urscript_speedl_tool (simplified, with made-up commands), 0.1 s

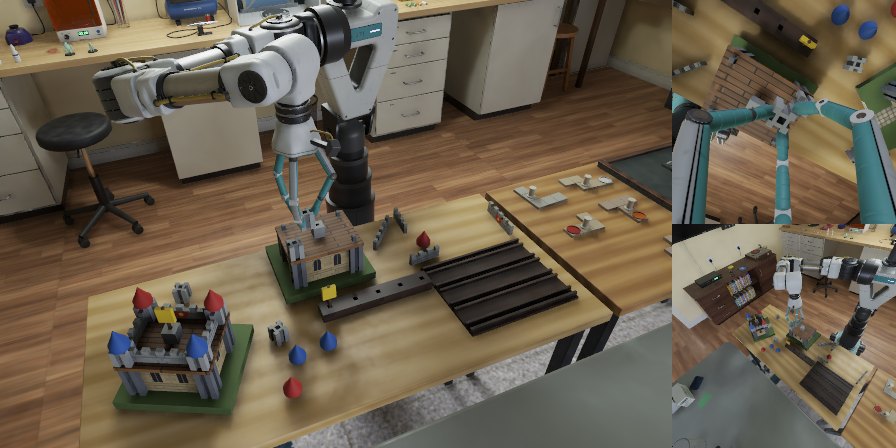R -83 537 724, 0 100 0, -93 -1 -37, 25, tips 0 -18 198, 18 8 200, -18 8 199. Base. Camera 720, -2 61 79, 100 4 0

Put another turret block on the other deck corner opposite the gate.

speedl(in_tool([0.031, -0.177, 0.010, 0.00, 0.00, 0.00]), a=5)
rq_move(240)
set_thumb([0.000, 0.000, 0.000])
set_index([0.000, 0.000, 0.000])
set_middle([0.000, 0.000, 0.000])
set_base([0.000, 0.000, 0.00])
